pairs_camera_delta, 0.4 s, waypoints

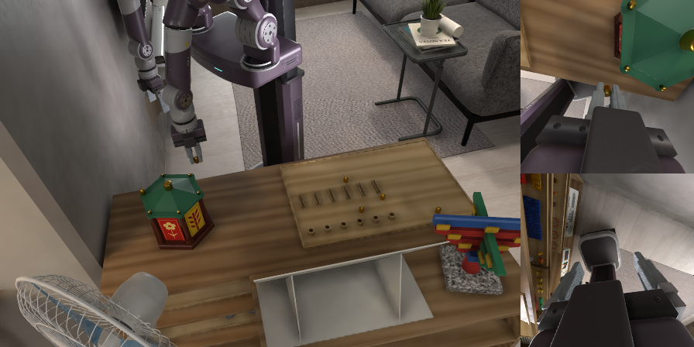R -381 -263 1507, 10 71 70, -63 -50 59, 94. L -198 -49 1237, 11 71 69, -97 22 -7, 15. Base. Camera 996, -10 -71 -70

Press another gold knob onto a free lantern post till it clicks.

R: position x=+0 y=+0 z=+0 rotation rx=+0.1 ry=+0.0 rz=+0.0 | L: position x=-88 y=+15 z=-28 rotation rx=+0.1 ry=-0.4 rz=-0.3 grip=-15 | base forward=+0 left=+0 turn_left=+0.0
